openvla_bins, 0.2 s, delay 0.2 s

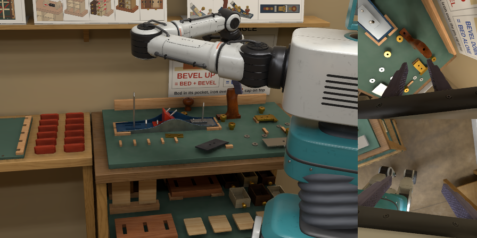R 667 -97 1173, -4 91 42, 96 15 -23, 128. L 213 -118 1503, 24 73 65, 28 -69 67, 49. Base. Camera 682, 4 -91 -42

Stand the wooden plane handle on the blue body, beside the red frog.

128 128 128 128 128 128 255 114 128 131 116 126 89 97 128 128 128
